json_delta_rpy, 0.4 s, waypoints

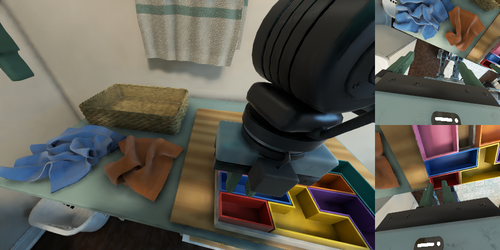R 357 -91 109, 1 1 -100, -19 -98 -1, 22. L 413 264 287, 0 0 -100, 0 -100 0, 110. Base. Camera 256 0 329, 78 0 -63, 0 -100 0

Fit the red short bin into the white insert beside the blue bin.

{"right": {"position": {"x": 22.6, "y": -83.4, "z": 34.2}, "rotation": {"roll": -0.5, "pitch": 0.5, "yaw": 0.0}, "grip": 0.21}, "left": {"position": {"x": 0.4, "y": -0.3, "z": -0.2}}, "base": {"forward": -0.1, "left": 0.0, "turn_left": 0.0}}
